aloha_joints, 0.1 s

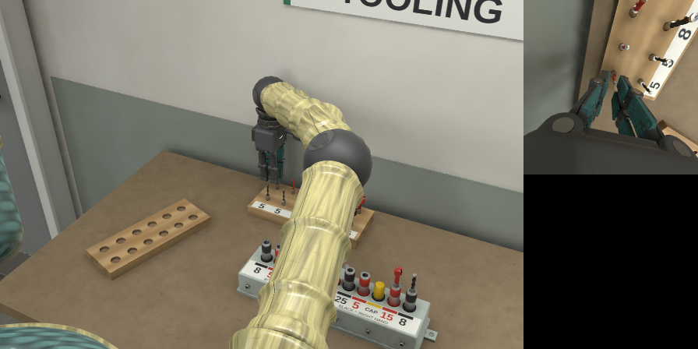R joints 102 24 53 45 -59 -77 -45, 1015 -322 73, -1 0 -100, -86 52 0, 16. Torso joints 624. Base. Camera -268 -241 942, 83 -4 -56, -5 -100 -2
[1.781, 0.413, 0.918, 0.788, -1.022, -1.335, -0.784, 0.14, 0.624, 0.000, 0.000, 0.000]

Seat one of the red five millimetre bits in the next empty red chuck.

[1.780, 0.412, 0.918, 0.785, -1.021, -1.337, -0.787, 0.00, 0.624, 0.000, 0.000, 0.000]
